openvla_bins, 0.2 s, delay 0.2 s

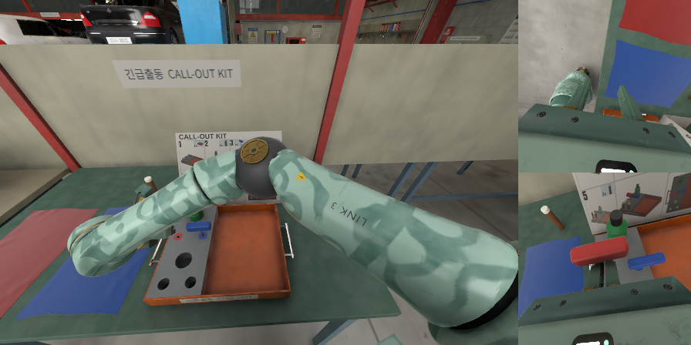R -262 131 492, -4 6 100, 100 -4 4, 5. L -535 203 271, 0 79 61, 0 -61 79, 50. Base. Head -20 38. Camera 560, 0 -79 -62

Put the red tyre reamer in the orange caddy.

128 132 131 128 128 128 0 128 128 128 128 128 128 116 128 128 128 128 128
